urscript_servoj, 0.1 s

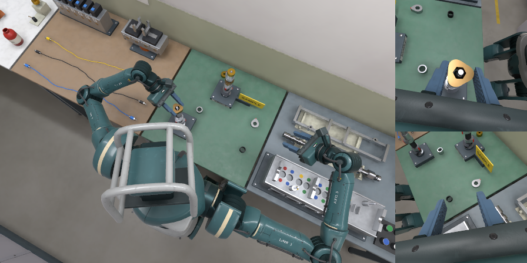R joints 139 91 -117 108 -50 81 -47, 387 -330 286, 24 65 -72, 94 -34 1, 52. L joints 51 56 -30 129 -66 86 -30, 321 125 231, -10 -69 -72, -99 14 1, 42. Torso joints 394. Base. Camera 35 -111 1162, 24 12 -96, 45 -89 0
servoj([2.4333, 1.5805, -2.0459, 1.8932, -0.8742, 1.4135, -0.8259]) # right
rq_move(136) # right
servoj([0.8948, 0.9723, -0.5267, 2.2438, -1.1591, 1.4976, -0.5198]) # left
rq_move(159) # left
set_torso([0.394])
set_base([0.000, 0.000, 0.0000])

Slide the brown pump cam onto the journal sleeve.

servoj([0.8250, 0.9933, -0.5334, 2.2586, -1.1970, 1.4631, -0.5667]) # left
rq_move(174) # left
set_base([0.000, 0.000, -0.0001])
